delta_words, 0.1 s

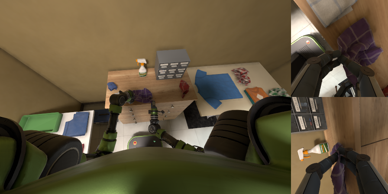R 70 802 357, 0 43 90, 0 90 -43, 0, tips 0 -5 146, 12 3 148, -12 3 147. L -114 755 361, 11 98 18, 53 -21 82, 0, tips 0 6 145, 12 -5 147, -12 -3 146. Base. Camera 1015, 0 89 46, 100 0 0

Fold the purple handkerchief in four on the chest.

R right 1 up 35 away 9 tipnear 2t500512494i500489495m500490495 L left 5 up 24 away 6 tipaway 2 ccw 1 tipright 2t500479489i500517491m500516492 B500500500
